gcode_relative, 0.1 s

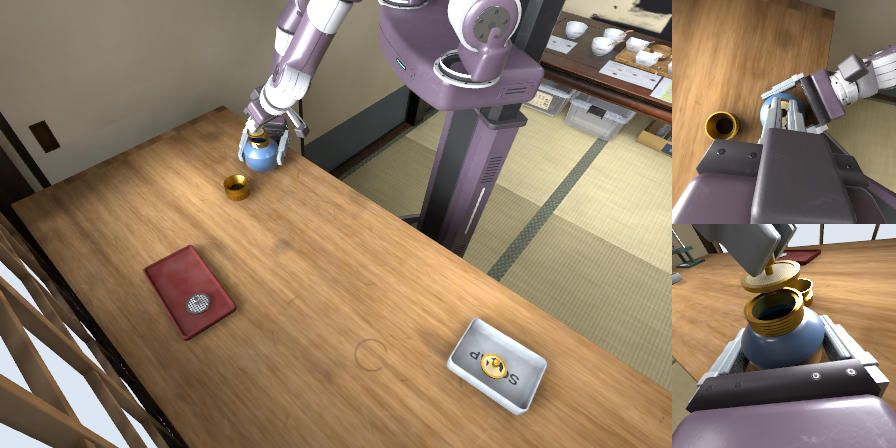R 483 11 29, 34 90 -28, 93 -36 -1, 92. L 485 6 125, 38 -52 -77, -81 -59 -1, 11. Camera 489 857 694, -17 -64 -75, -97 22 2

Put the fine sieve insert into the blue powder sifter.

T1 G91 G1 X0.0 Y0.0 Z0.0 A0.0 B0.0 C0.0 S82.9
T2 G91 G1 X0.0 Y-0.4 Z-1.7 A0.0 B0.0 C0.0 S0.5
